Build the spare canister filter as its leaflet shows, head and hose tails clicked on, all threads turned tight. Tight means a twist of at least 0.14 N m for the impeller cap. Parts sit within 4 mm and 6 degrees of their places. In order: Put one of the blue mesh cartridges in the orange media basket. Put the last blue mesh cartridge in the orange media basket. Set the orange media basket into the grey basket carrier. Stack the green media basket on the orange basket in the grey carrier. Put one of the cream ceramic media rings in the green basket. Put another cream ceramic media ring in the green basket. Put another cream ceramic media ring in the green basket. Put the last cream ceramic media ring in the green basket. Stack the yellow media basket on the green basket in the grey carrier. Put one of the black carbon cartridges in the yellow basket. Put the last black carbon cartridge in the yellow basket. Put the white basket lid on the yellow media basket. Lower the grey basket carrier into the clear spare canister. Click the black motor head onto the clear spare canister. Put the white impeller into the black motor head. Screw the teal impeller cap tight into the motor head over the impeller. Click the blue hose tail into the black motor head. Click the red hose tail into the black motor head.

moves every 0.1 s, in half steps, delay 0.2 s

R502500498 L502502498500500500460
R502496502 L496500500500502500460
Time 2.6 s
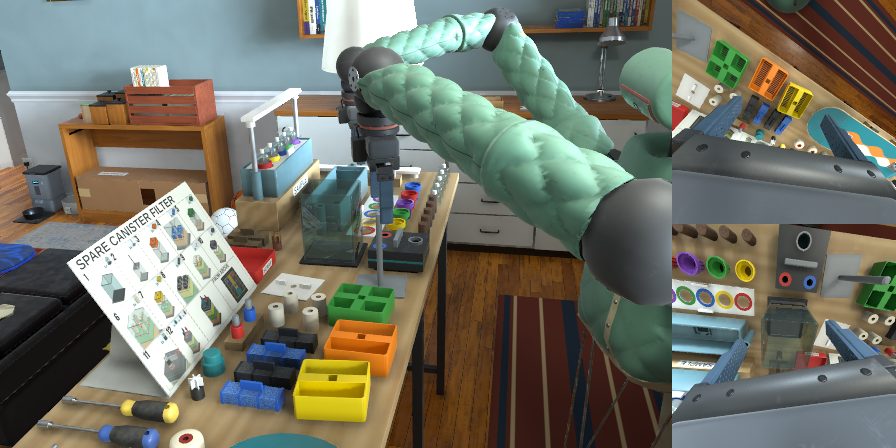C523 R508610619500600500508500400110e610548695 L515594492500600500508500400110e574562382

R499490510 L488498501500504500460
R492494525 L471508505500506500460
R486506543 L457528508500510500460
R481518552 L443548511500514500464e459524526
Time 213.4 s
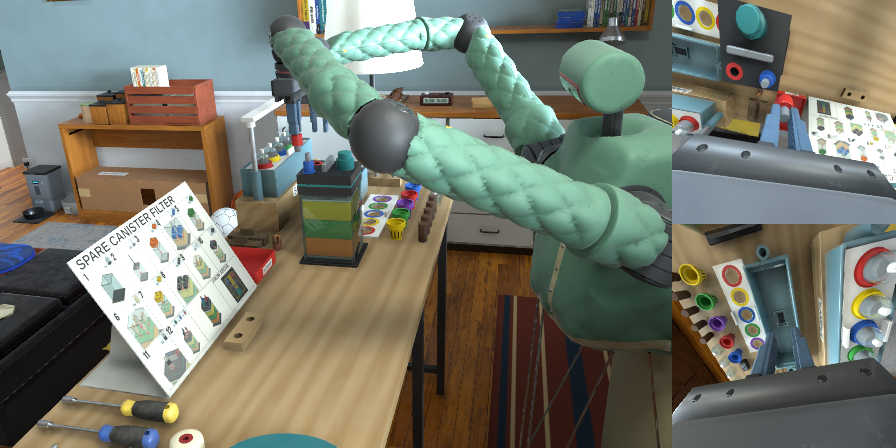C523 R483610687500600500403500524021e600554737 L473589609500600500474500404013e520563495

L528524567
L520534546e495516552
L514536523e495516532
L507528507e494516520
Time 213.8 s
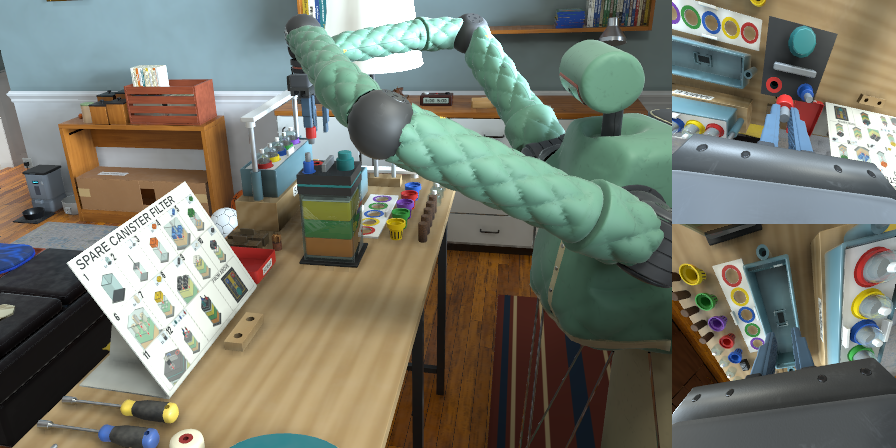C523 R483610688500600500403500524021e600554737 L479591628500600500474500404013e520563510

L504516500
L502506498
hold
hold
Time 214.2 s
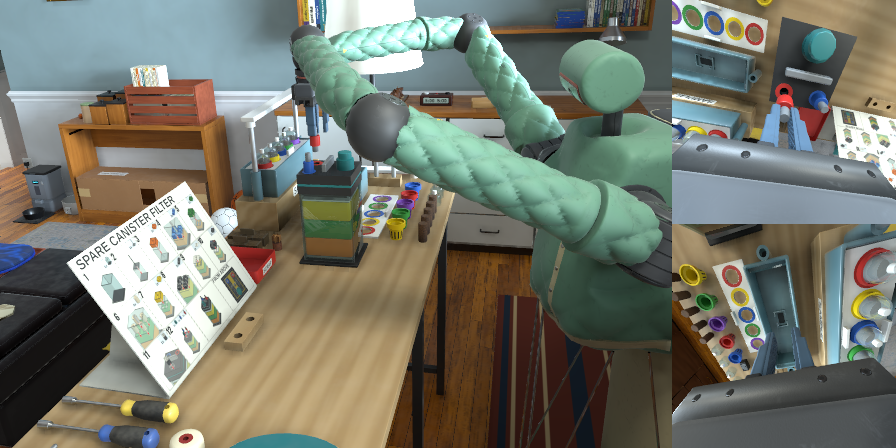C523 R483610687500600500403500524021e600554737 L481597631500600500474500404013e519565512

hold
hold
hold
L503500494
hold
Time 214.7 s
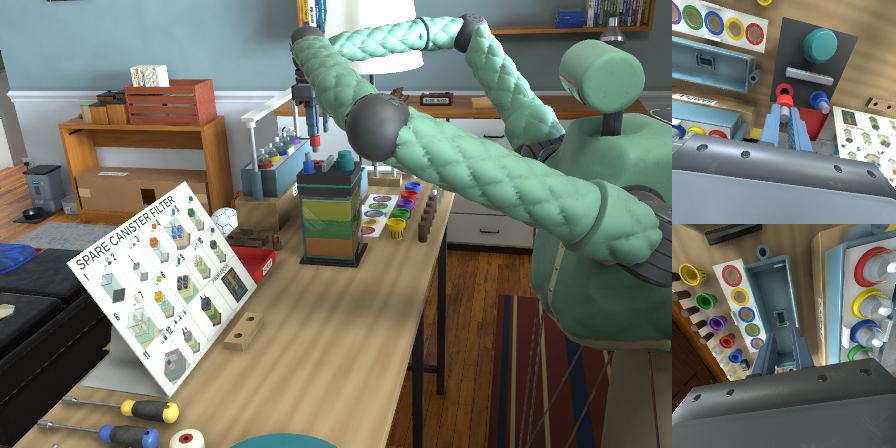C523 R483610688500600500403500524021e600554737 L481598632500600500474500404013e519565512

hold
hold
hold
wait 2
L504514498
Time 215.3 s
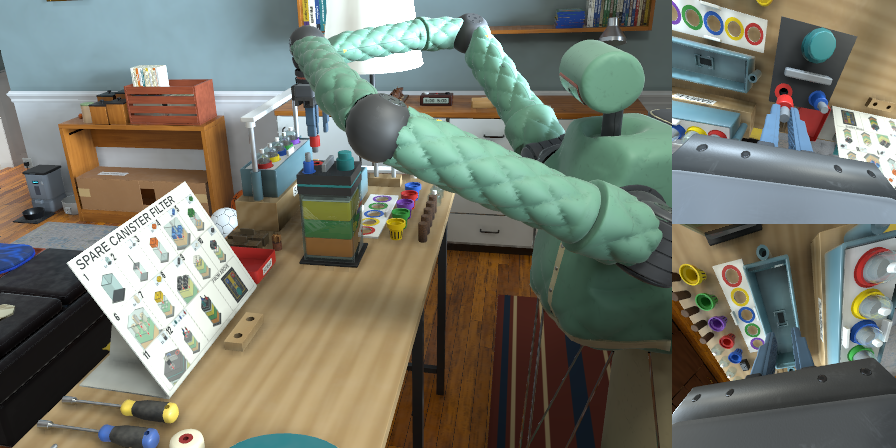C523 R483610687500600500403500524021e600554737 L481598631500600500474500404013e519565511

L504528500
L502536500
L502532498
L502528496
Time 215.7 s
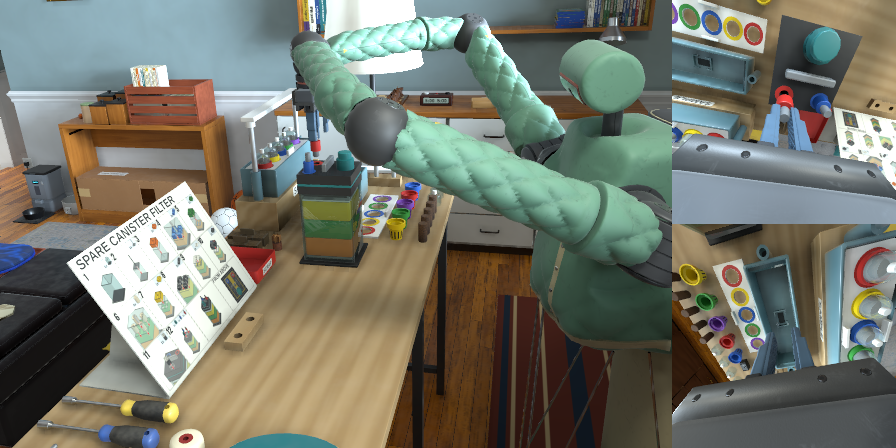C523 R483610687500600500403500524021e600554737 L481602631500600500474500404013e518566511

L504526496
L504522498
L502516498
hold
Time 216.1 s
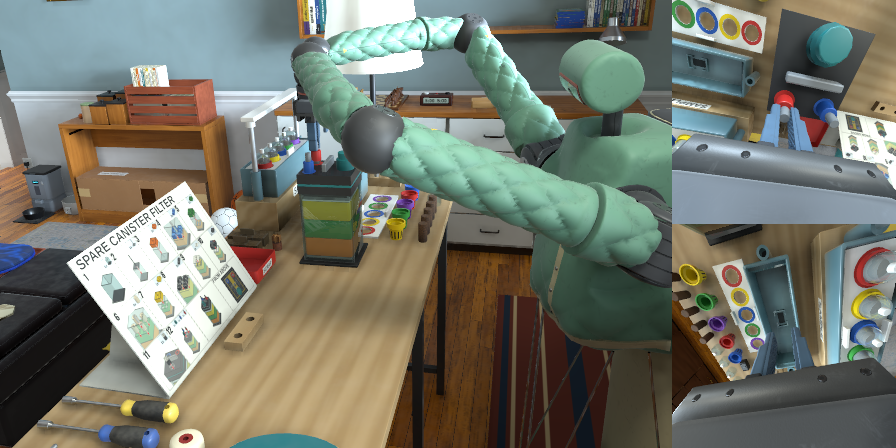C523 R483610687500600500403500524021e600554737 L481608631500600500474500404013e517570510

hold
L502512498
L502520498
L502526498
L502532498
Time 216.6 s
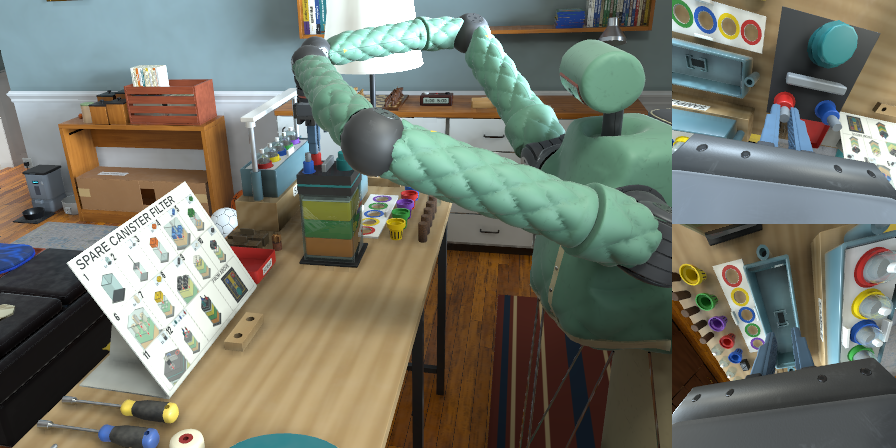C523 R483610687500600500403500524021e600554737 L481609632500600500474500404013e516571510

L502534498
L502532498
L502524498
L502514498
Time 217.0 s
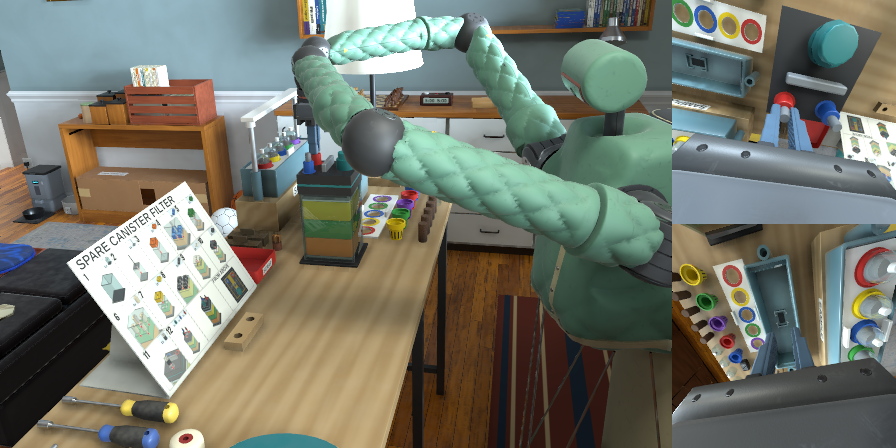C523 R483610687500600500403500524021e600554737 L481609631499600501474500404013e516571510

L504504498
L504498498500500500500
L504496498
hold
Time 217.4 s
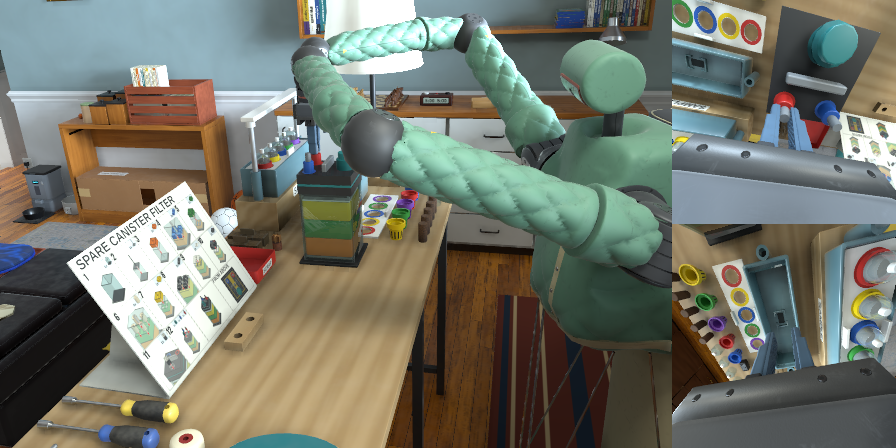C523 R482611687500600500403500524021e600554737 L481609631500600500474500404013e516571510

hold
hold
hold
L502496498500500500527
hold
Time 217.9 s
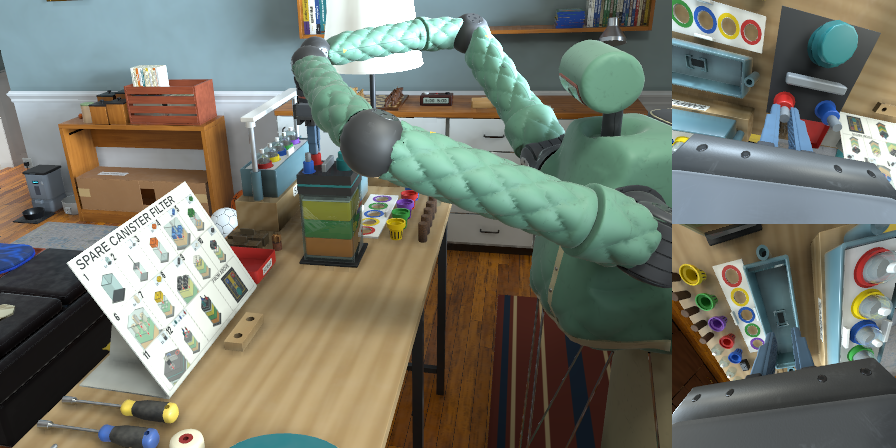C523 R483610687500600500403500524021e600554737 L481609631500600500474500404013e516571510

hold
hold
hold
hold
L502492496e502496516
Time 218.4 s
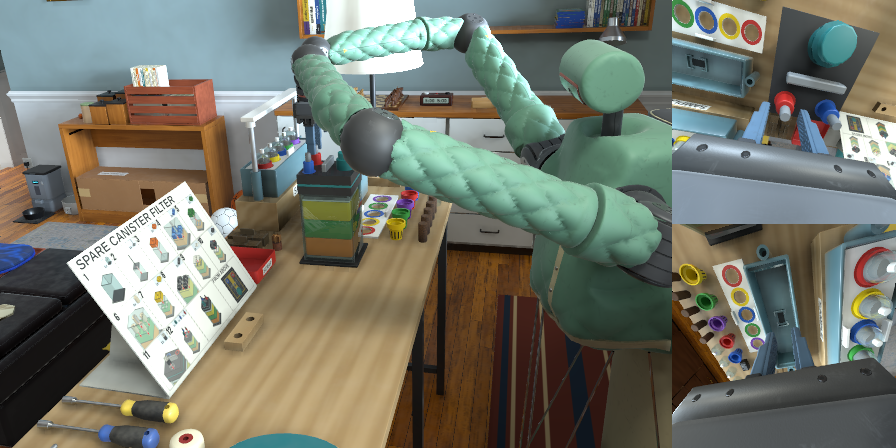C523 R483610688500600500403500524021e600554737 L481608632500600500474500404040e516571510

L504478496
L507464495
L507458491
L508454475
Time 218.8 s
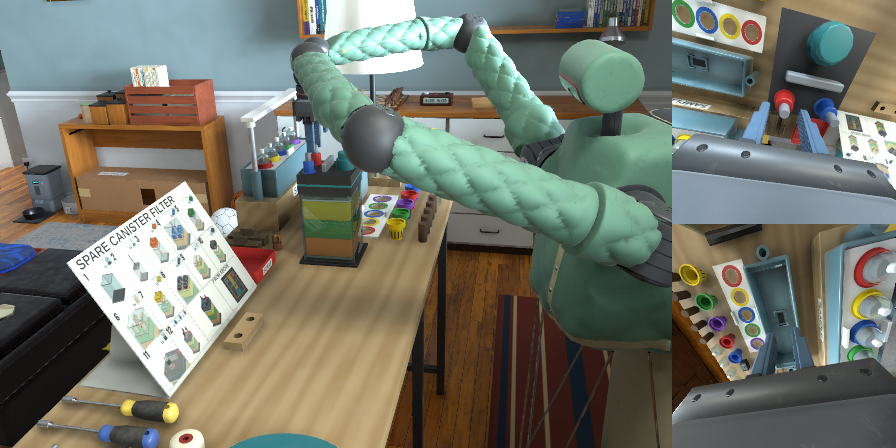C523 R482610687500600500403500524021e600554737 L481606631500600500474500404040e517569510

L515452451
L521454430
L524462418e510486441
L526468412e510488435
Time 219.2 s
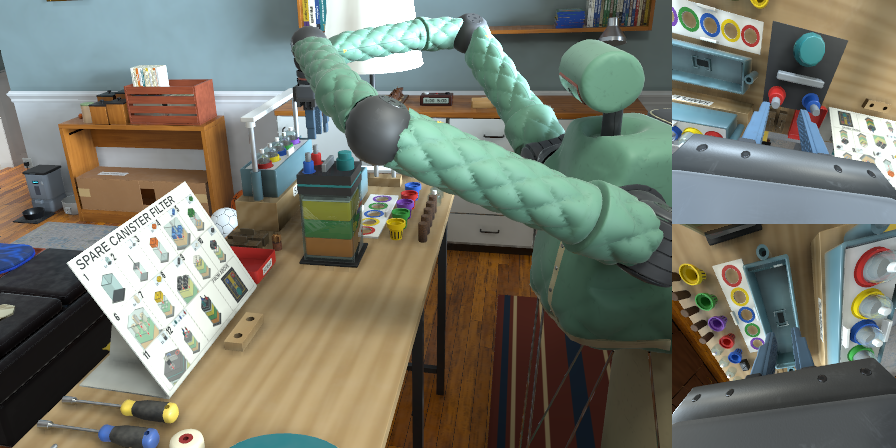C523 R483610688500600500403500524021e600554737 L482596626500600500474500404040e519564506

L529472410e511492431
L528478414e508498432
L524488420e508504438
L521498432e507508448
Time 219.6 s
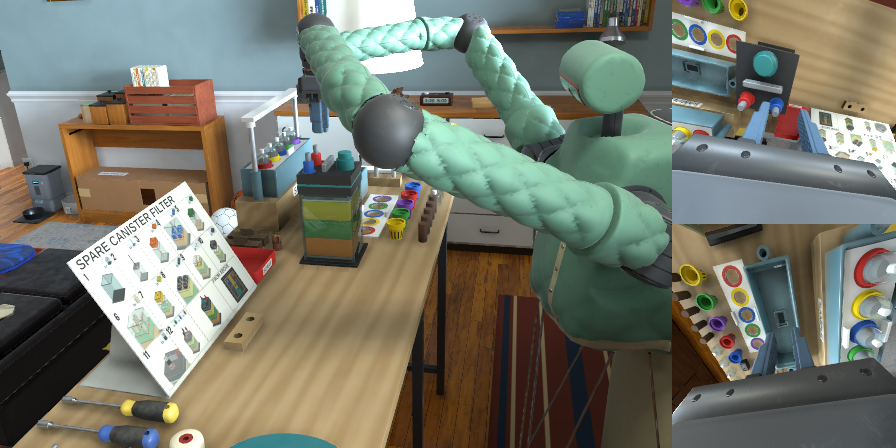C523 R483610687500600500403500524021e600554737 L487589608500600500474500404040e522561488

L517508445e504512460
L512514463e500512476
L508516481
L505510492
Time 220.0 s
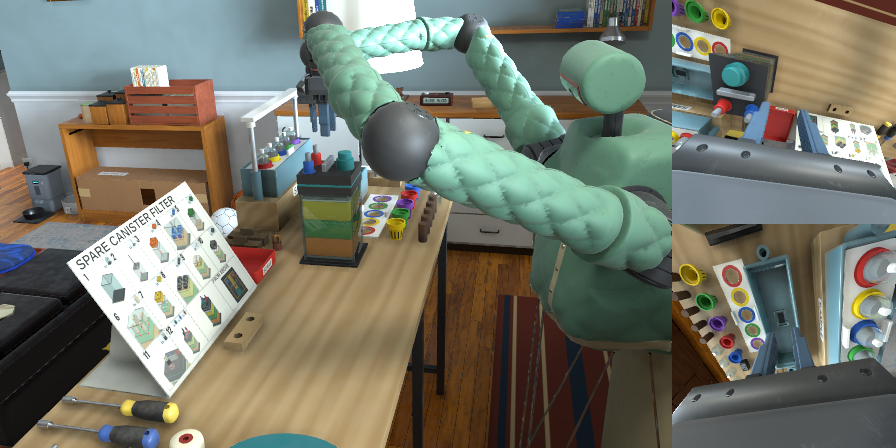C523 R483610687500600500403500524021e600554737 L492588593500600500474500404040e525561473

L504506496
hold
hold
hold
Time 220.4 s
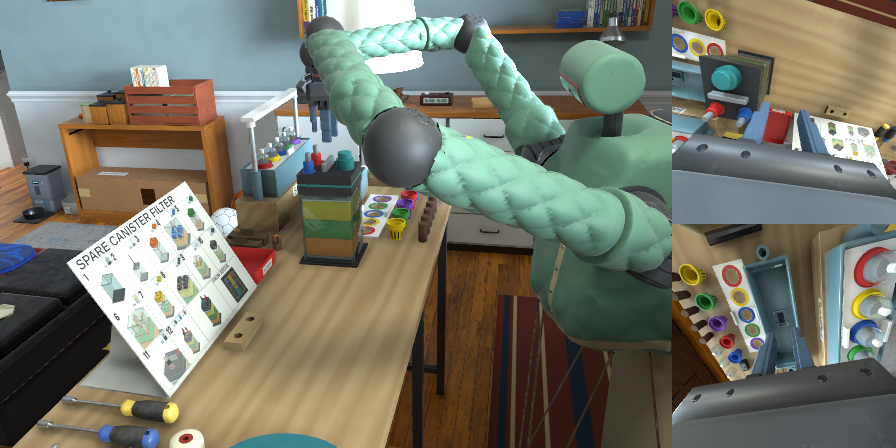C523 R483610688500600500403500524021e600554737 L492590591500600500474500404040e525562471

L502500498
hold
hold
hold
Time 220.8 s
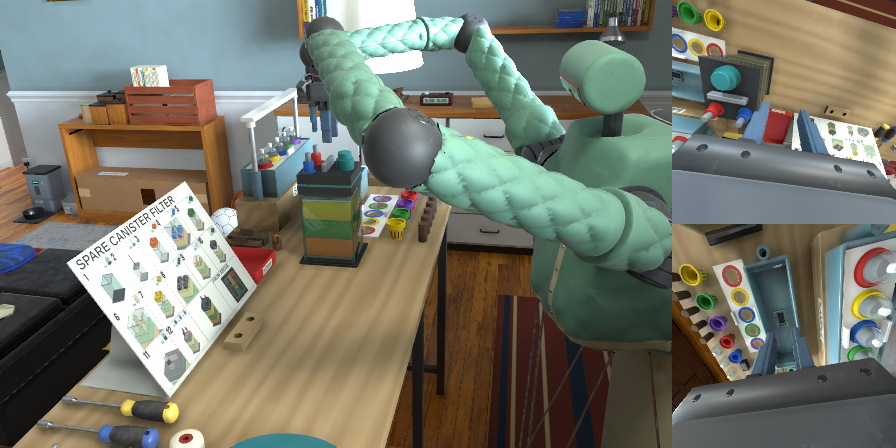C523 R483610687500600500403500524021e600554737 L492590590500600500474500404040e525562471

hold
hold
hold
hold
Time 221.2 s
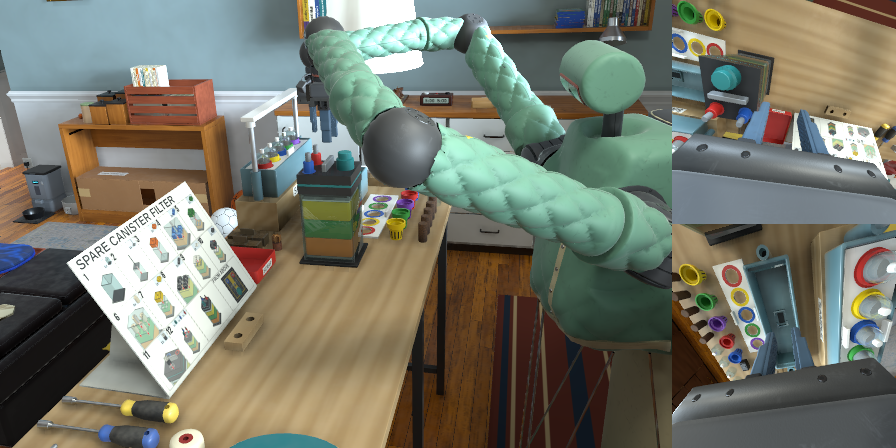C523 R483610687500600500403500524021e600554737 L492590591500600500474500404040e525562471

hold
hold
hold
hold
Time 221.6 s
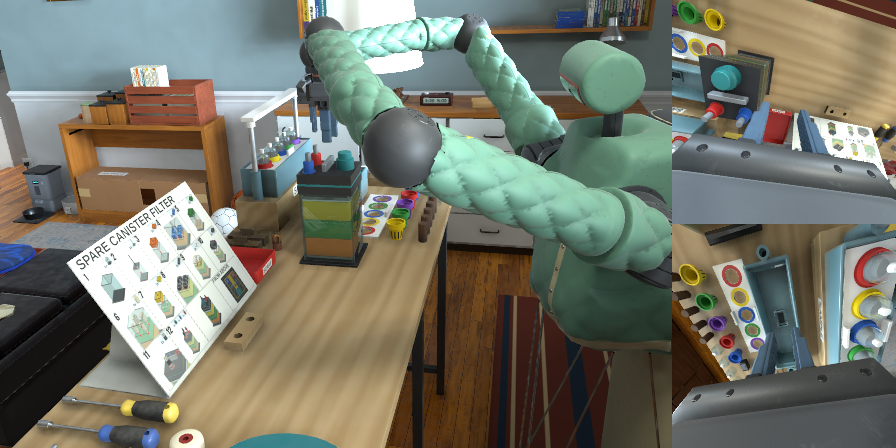C523 R483610687500600500403500524021e600554737 L492590591500600500474500404040e525562471

done
